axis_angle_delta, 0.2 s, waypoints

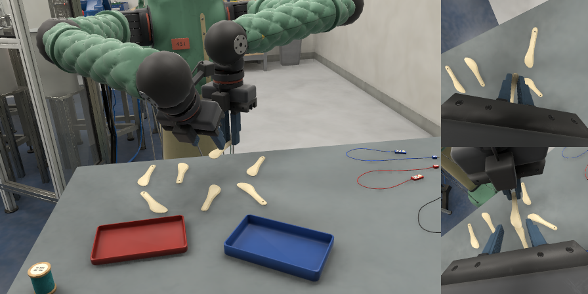R 954 -124 121, -51 40 -77, 62 79 0, 48. L 885 -58 91, 0 0 -100, 71 71 0, 13. Camera 1678 -265 430, -89 21 -40, 25 97 -5

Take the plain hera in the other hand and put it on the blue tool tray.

right position: -0.8 0.8 -1.3; rotation: 0.13 0.13 0.98 0.5
left position: 0.0 0.0 0.0; gripper: 0.0
